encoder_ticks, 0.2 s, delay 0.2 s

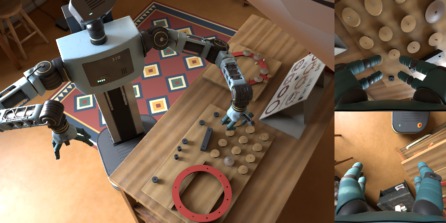R joints 89 72 -69 133 103 -104 -27, 356 -240 215, 0 0 -100, 0 100 0, 112, tips 19 -66 131, 19 66 131, -19 66 131, -19 -66 131. L joints 32 62 -22 96 67 -104 113, 471 418 84, -1 0 -100, 13 -99 0, 30, tips 18 23 109, 19 -23 109, -19 -23 109, -19 23 109. Torso joints 640. Base. Camera 1077 -72 1248, -56 17 -81, 39 92 -7
3057,2863,1260,3559,3215,862,1736,112,19,-66,131,19,66,131,-19,66,131,-19,-66,131,2408,2752,1801,3137,2811,865,3337,30,18,23,109,19,-23,109,-19,-23,109,-19,23,109,640,0,0,2048

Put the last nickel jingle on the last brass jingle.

3057,2865,1261,3560,3216,862,1736,112,19,-66,131,19,66,131,-19,66,131,-19,-66,131,2628,2498,1655,2902,2648,852,3333,30,18,23,109,19,-23,110,-19,-24,109,-19,22,109,640,0,0,2048
